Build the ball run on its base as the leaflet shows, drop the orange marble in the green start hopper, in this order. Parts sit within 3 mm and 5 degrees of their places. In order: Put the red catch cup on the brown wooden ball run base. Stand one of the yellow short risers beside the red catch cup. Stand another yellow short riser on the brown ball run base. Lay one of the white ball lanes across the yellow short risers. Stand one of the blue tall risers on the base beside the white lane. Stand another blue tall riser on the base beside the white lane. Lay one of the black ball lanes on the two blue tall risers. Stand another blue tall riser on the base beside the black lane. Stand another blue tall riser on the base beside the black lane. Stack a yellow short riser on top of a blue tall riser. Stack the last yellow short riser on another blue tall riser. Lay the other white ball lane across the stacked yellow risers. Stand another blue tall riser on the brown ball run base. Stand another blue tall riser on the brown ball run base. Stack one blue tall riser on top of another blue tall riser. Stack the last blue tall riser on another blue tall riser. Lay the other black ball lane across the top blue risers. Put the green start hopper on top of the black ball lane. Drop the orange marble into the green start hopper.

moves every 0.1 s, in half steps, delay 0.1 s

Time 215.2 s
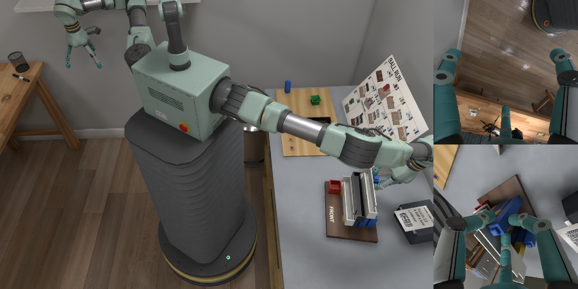C550 R623759416465592519527530408033t500472646i515509646m477514646e579681390 L340724566500600500581500442142t500582647i571459647m429459647e402674596

Rt500502500
Rm501499500
R499478498
R497452500
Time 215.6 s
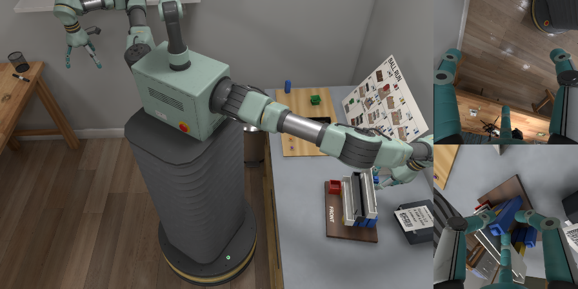C550 R623759416465592519527530408037t500473646i522513647m477513647e579680390 L340724566500600500581500442142t500582647i571459647m429459647e402674596

R492424513499502498500
R485410533499506498500
R472430567499514498500
R461466595497522500500e488494487
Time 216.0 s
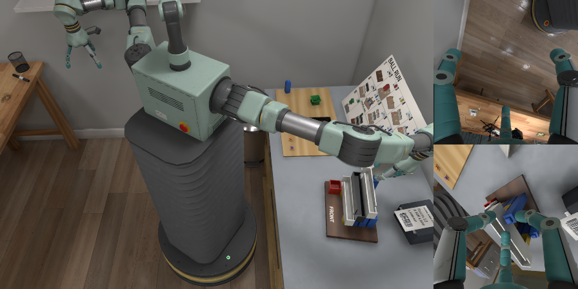C550 R622747419466592520525529408037t500473646i522513647m477513647e577676388 L340724566500600500581500442142t500582647i571459647m429459647e402674596

R453500616496526501500
R452514624496526501500
R452516624496526501500
R452516624497528500500
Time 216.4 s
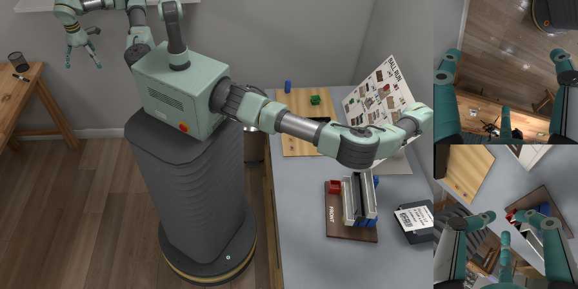C550 R615746439469593521512526404037t500473646i522513647m477513647e576676387 L340724566500600500581500442142t500582647i571459647m429459647e402674596

R451514623497528500500
R449516624497530500500
R449516624497528500500
R450516625498528501500
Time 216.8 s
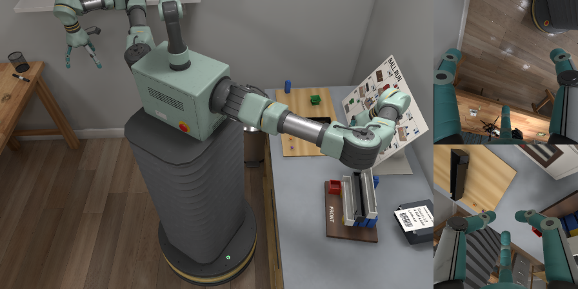C550 R606750461473593524495524403037t500473646i522513647m477513647e580681391 L340724566500600500581500442142t500582647i571459647m429459647e402674596

R452514624498528501500
R452514624498528501500
R451516623498528501500
R451516623498528501500
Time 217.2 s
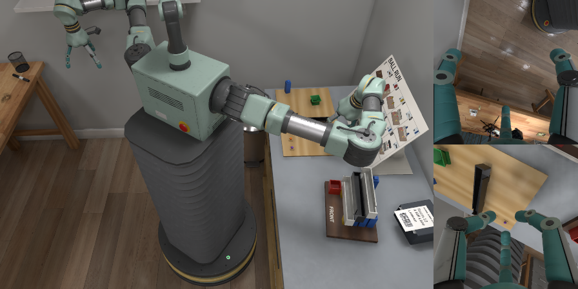C550 R598753483477594527479522405037t500473646i522513647m477513647e586692400 L340724566500600500581500442142t500582647i571459647m429459647e402674596

R451516623498530501500
R452516624500528500500
R452516624500528500500
R452516624501528502500e515554613
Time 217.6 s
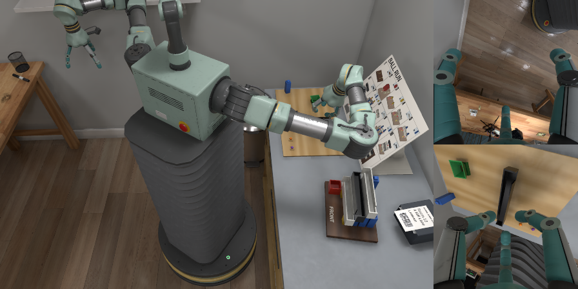C550 R590756505481594529463521409037t500473646i522513647m477513647e591704416 L340724566500600500581500442142t500582647i571459647m429459647e401674596

R451516623500528503500
R452514621500528503500
R452516621501528502500
R453516623501528502500
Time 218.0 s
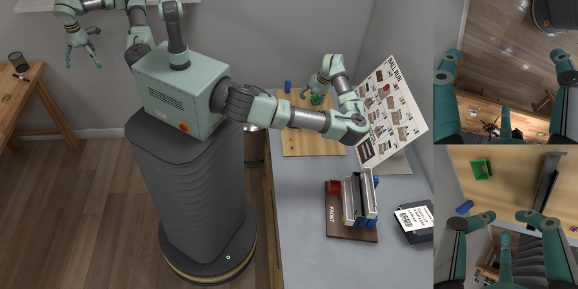C550 R581759530485594532446520418037t500473646i522513647m477513647e593715441 L340724566500600500581500442142t500582647i571459647m429459647e401674596

R451516623501528502500
R451514623501528502500
R452516621501528502500
R456514616502526503500
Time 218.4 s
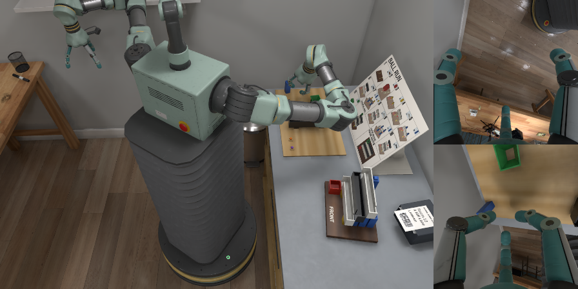C550 R574762550489593534434519427037t500473646i522513647m477513647e591719458 L340724566500600500581500442142t500582647i571459647m429459647e401674596

R462512597502522503500
R470508574503518500500
R482504543
R491502519
